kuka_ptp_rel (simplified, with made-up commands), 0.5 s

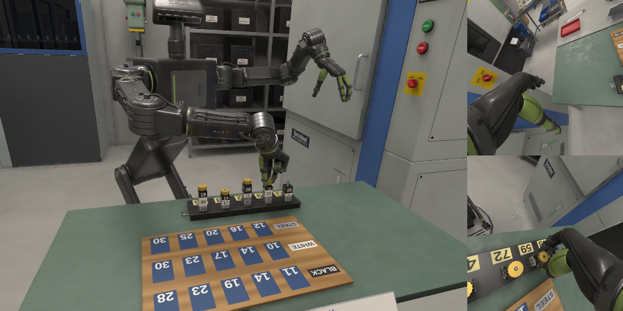R joints 81 21 -89 72 115 -64 -61, 501 -1 99, 0 1 -100, -23 97 1, 18, tips 15 29 124, 24 62 125, 6 63 125, -10 43 56, -22 41 51. L joints 93 64 -62 103 76 -90 35, 501 330 336, 0 0 -100, -100 0 0, 96, tips 15 12 123, 21 -106 124, 4 -106 125, -13 -107 122, -28 -104 102. Torso joints 350. Base. Camera 994 -674 480, -65 68 -34, 71 70 3

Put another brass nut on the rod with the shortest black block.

R: PTP_REL {A1 8.42, A2 6.24, A3 -14.09, A4 18.34, A5 -21.29, A6 23.44, A7 53.16}
R: GRIP(4.1)
R: SET_thumb({thumb_x 0.5, thumb_y 0.1, thumb_z 0.1})
R: SET_index({index_x 0.0, index_y 0.5, index_z -0.3})
R: SET_middle({middle_x 0.4, middle_y 0.4, middle_z 0.1})
R: SET_ring({ring_x 0.4, ring_y -1.9, ring_z 6.1})
R: SET_little({little_x 0.0, little_y -1.4, little_z 4.9})
L: PTP_REL {A1 -0.20, A2 0.06, A3 -0.08, A4 0.02, A5 -0.08, A6 0.23, A7 -0.01}
SET_torso({t1 1.4})
